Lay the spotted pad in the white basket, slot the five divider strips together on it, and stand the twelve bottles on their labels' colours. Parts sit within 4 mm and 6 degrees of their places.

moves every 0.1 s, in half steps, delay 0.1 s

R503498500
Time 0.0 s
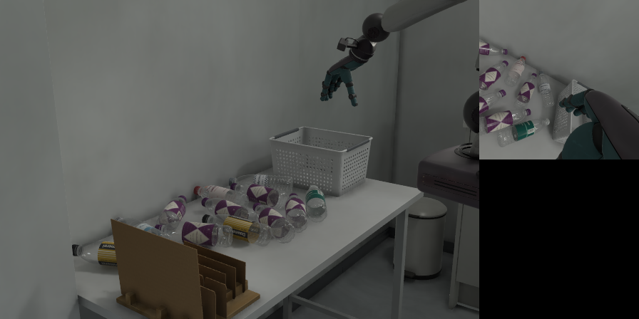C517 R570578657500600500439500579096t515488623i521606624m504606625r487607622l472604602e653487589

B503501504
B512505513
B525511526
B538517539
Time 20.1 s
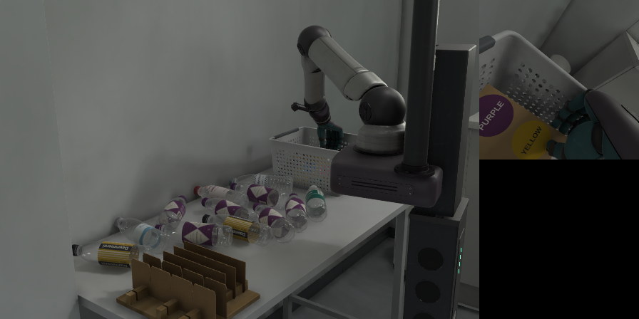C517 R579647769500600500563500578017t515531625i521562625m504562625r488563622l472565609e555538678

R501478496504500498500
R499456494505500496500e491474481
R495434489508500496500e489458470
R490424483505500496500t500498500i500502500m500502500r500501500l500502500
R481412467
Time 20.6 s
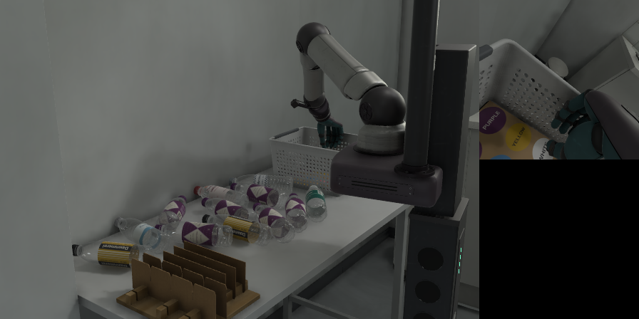C517 R579641768502600502563497578017t515531625i521562625m504562625r488563622l472565609e553535675

R473398454499500502500
R467388443496500502500
R465388439495500504500
R467400445495500504500
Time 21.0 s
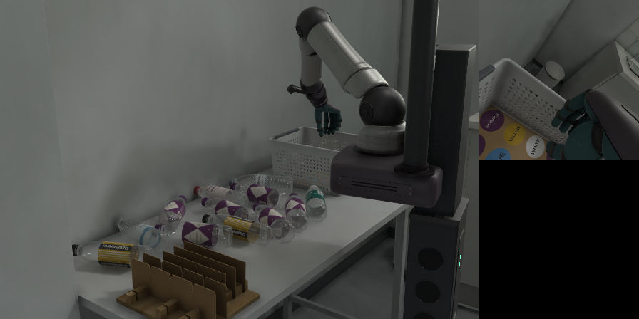C517 R575626762502600503563497578020t515529625i521564625m504564625r488564622l472567609e553523666

R474420457
R485448472
hold
hold
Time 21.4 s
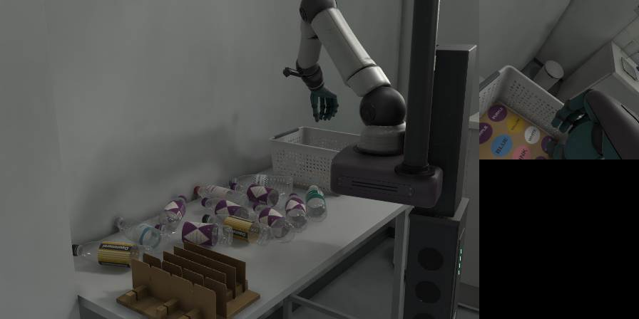C517 R570611754500600501563499578020t515529625i521564625m504564625r488564622l472567609e554512656

hold
hold
hold
R492472487500494500500
R479450471500488500500
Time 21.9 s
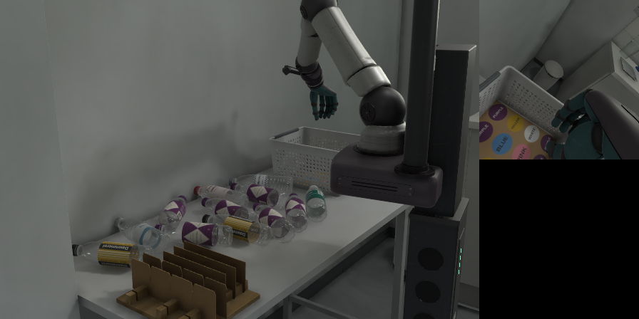C517 R570611754500600500563500578020t515529625i521564625m504564625r488564622l472567609e554512655

R458450441500474500500
R441470417500462500500
R428492401500454500500
R423502394500450500500
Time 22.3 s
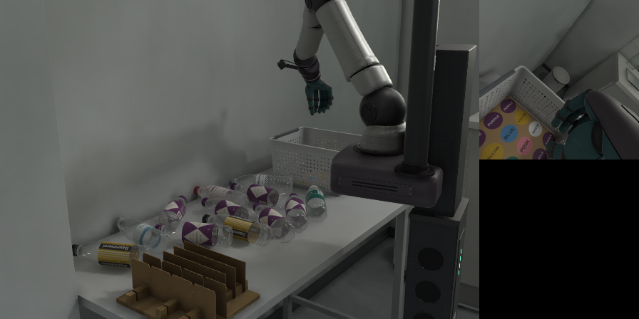C517 R563604745500600500551500586020t515529625i521564625m504564625r488564622l472567609e556505647

R422506392500450500500
R424506393499450502500e528462432
R425506391499450502500e530466436
R427506392499450502500e532470440
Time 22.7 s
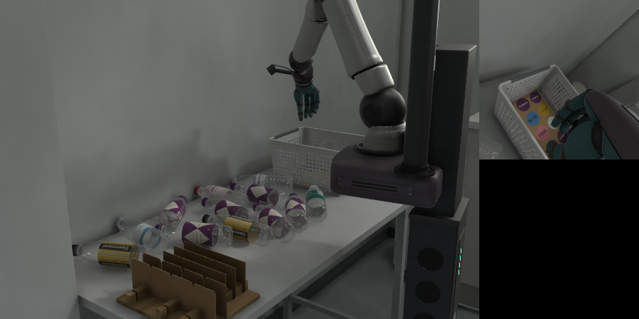C517 R550605727500600501524499597020t515529625i521564625m504564625r488564622l472567609e559498634

R427508392500448500500e529474442
R427508392500450500500
R428506391500450500500
R429506389500450500500
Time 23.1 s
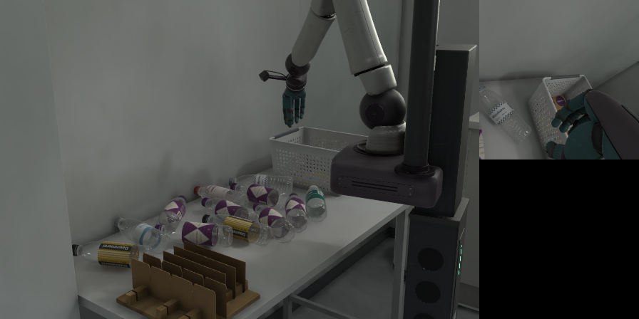C517 R537606710500600501495499600020t515529625i521564625m504564625r488564622l472567609e563493624

R432506389499450502500
R432508389499450502500
R433506390499450502500
R433506390500450500500
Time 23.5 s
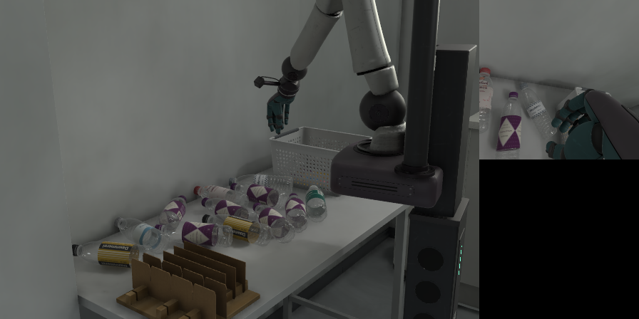C517 R525607691500600501467499594020t515529625i521564625m504564625r488564622l472567609e567491616

R434506388500450500500
R436508386500450500500
R436508386499450502500
R438508386499448502500
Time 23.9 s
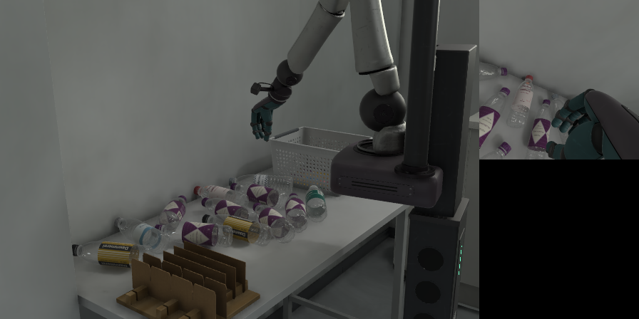C517 R514608673500600501441499581020t515529625i521564625m504564625r488564622l472567609e570489610

R438508386499448502500
R438508386499450502500
R439508384500450500500
R441508385500450500500
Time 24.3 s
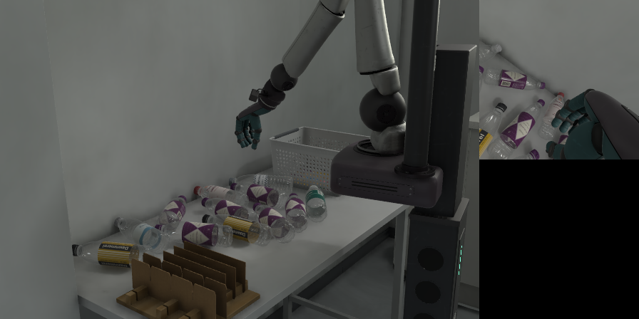C517 R503610654499600501420499560020t515529625i521564625m504564625r488564622l472567609e572489607

R444508385500450500500
R444508385499450502500
R444508385499450502500
R443506382499450502500e474506509
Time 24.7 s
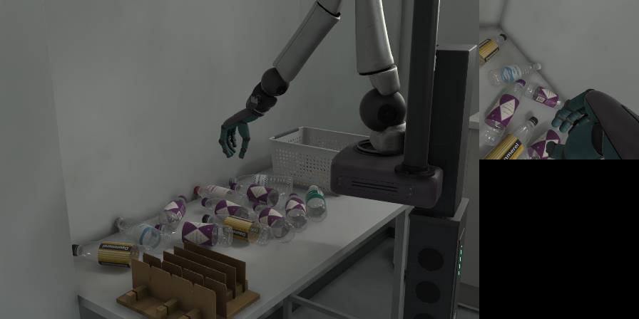C517 R493611635499600501406499535020t515529625i521564625m504564625r488564622l472567609e570489607

R445506383499450502500e471508514
R448506383499450502500e466510520
R449506388499452502500e463512532
R452506391499452502500
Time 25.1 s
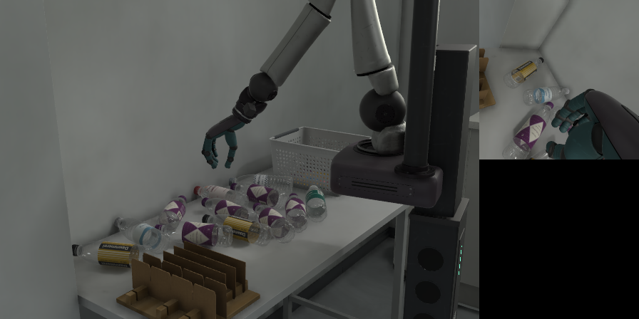C517 R483612615499600501400498507020t515529625i521564625m504564625r488564622l472567609e566491609

R452506391499452502500e453524574
R451506385499450502500e445536593
R451504382497450500500e434548605
R450500380497450500500e426560599
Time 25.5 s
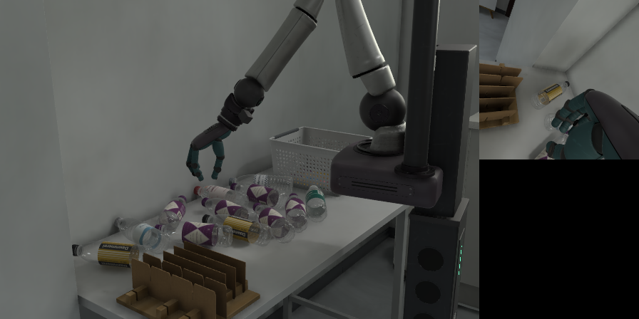C517 R475614597498600501402499479020t515529625i521564625m504564625r488564622l472567609e558494619

R451500378497450500500e417570591
R454502377499450502500e409584578
R455504376498450503500
R457504377499450502500
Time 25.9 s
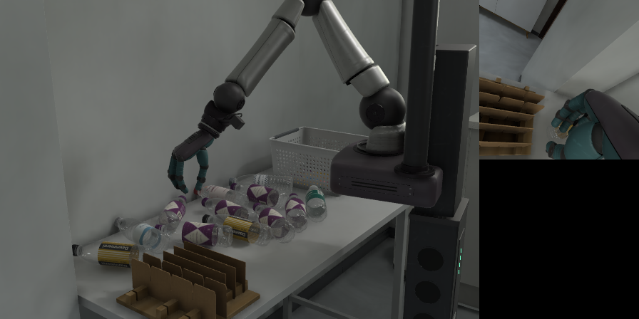C517 R466615577499600500412499452020t515529625i521564625m504564625r488564622l472567609e545505634

R457506377497450500500
R457512377497450500500
R459532384499452502500
R464558392499454502500e402632476
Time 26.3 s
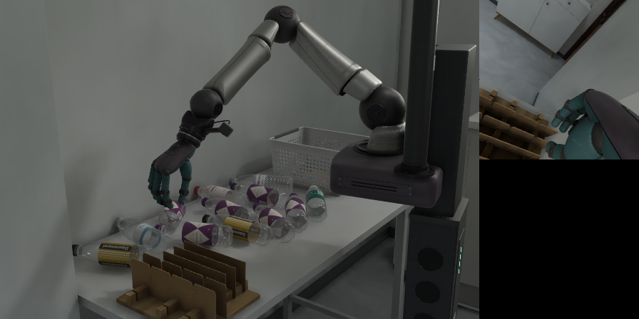C517 R459616556499600499429498429020t515529625i521564625m504564625r488564622l472567609e528523640

R473590417499464502500e417624469
R483616444499476502500e435612471
R492620473
R500606490
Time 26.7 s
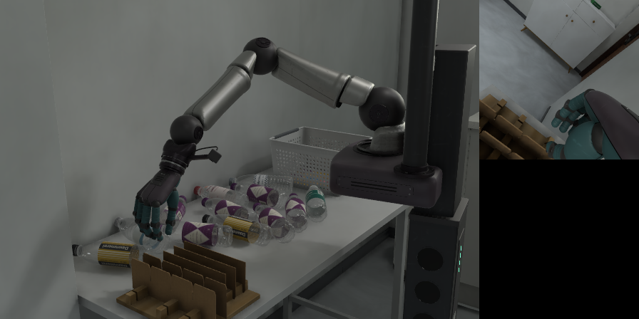C517 R454632543499600498445498417020t515529625i521564625m504564625r488564622l472567609e514543636

R501570498
R502536501
hold
hold
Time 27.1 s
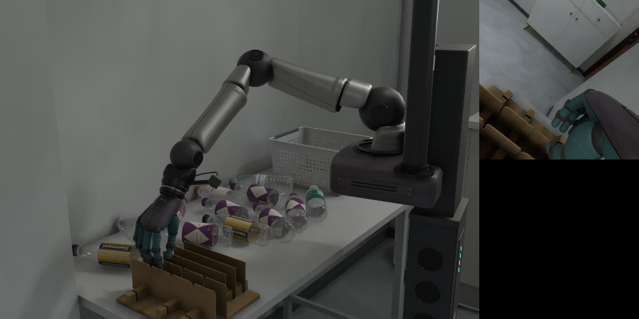C517 R453643542498600498445498416020t515529625i521564625m504564625r488564622l472567609e510550633

R504498501
hold
R503506500
R501526498
R500546497
R499558494
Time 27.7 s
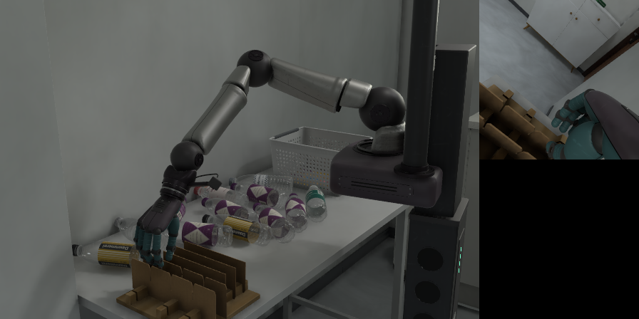C517 R453645542498600498445498416020t515529625i521564625m504564625r488564622l472567609e509551632

R500552497
R500532497
R503514500
hold
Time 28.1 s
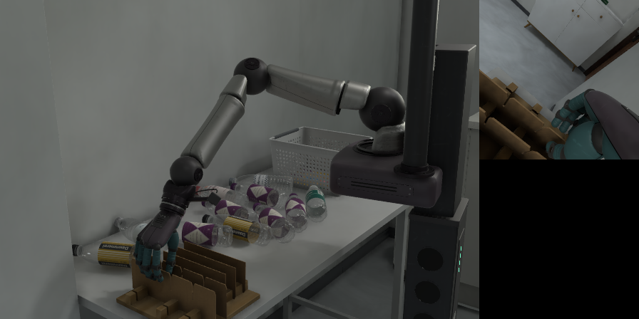C517 R453654541498600498445498416020t515529625i521564625m504564625r488564622l472567609e507556630

Rt500507500i500495500m500496500r500494500l500494500
hold
Rt500507500i500495500m500496501r500494500l501494500
Rt500506500i500494500m500496501r500494499l501494500
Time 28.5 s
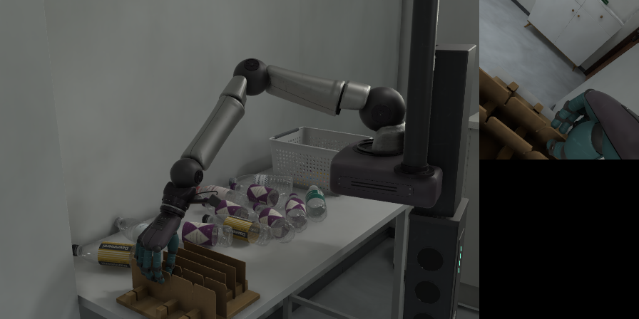C517 R453654541498600498445498416013t515534625i521561626m504562625r487560622l472562610e507556629

Rt500506500i500495500m500495500r500494500l500494500
Rt500506500i500494500m500494500r500494500l500494500
R502490501i500494499m500494499l500496500
R502470501t500502499i500499499m500494499
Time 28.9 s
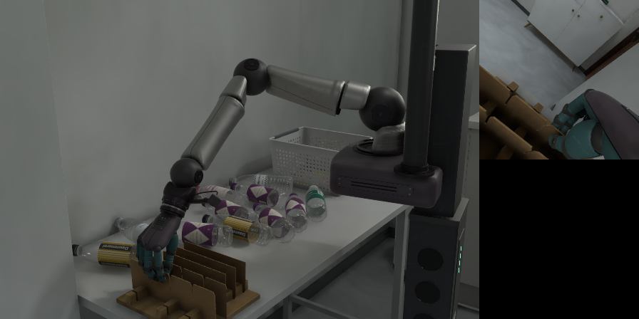C517 R453654541498600498445498416001t515540625i521556626m504556626r487553622l472555610e507556629

R503448502t500506498i499497499m500500499r500497499l500497500e509484516
R504426501t501509497i499497499
R504408501i499496499
R502388501i500495498m500499499l500498499
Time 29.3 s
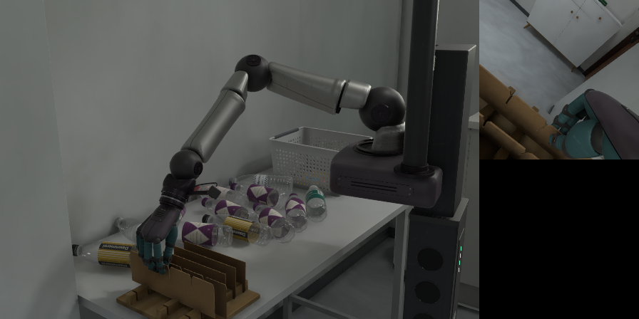C517 R453648541498600498445497416000t515540625i521555626m504554625r487551622l472552610e508553631

R503382500m500499500
R503392500
R503418502e515474513
R502450501
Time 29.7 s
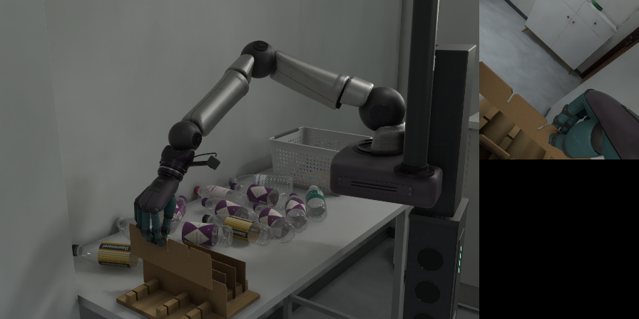C517 R453629541498600498445497416000t515541625i522555626m504554625r487551622l472550609e512544634

hold
R502492501
hold
hold
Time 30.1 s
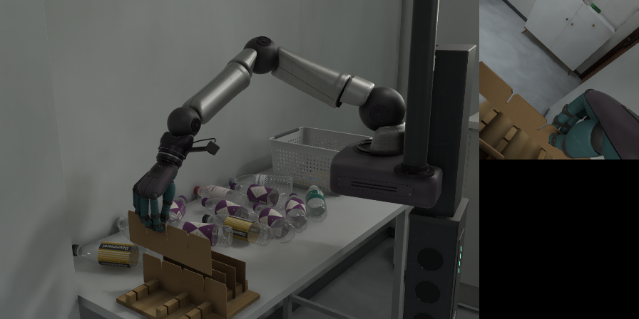C517 R453623541498600498445498416000t515541625i522555626m504554625r487551622l472550609e514542635

hold
hold
R503498502
R505498503
hold
R503498502
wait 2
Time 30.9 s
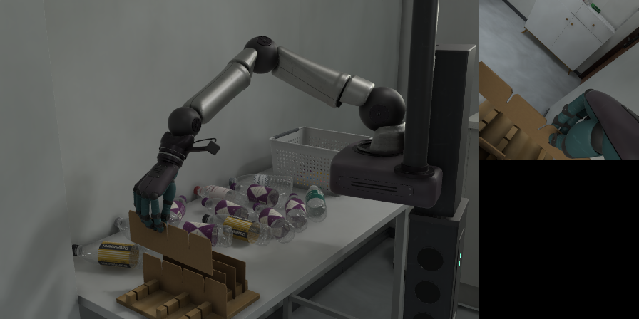C517 R453623541498600498445498416000t515541625i522555626m504554625r487551622l472550609e514542636

R503466502t499507498
R506434509500502500500t499506498i499496499
R512400528500510500500t499505498
R524392553500518500500r500499500
R534410587500530500500t500504499i500496499e580412549
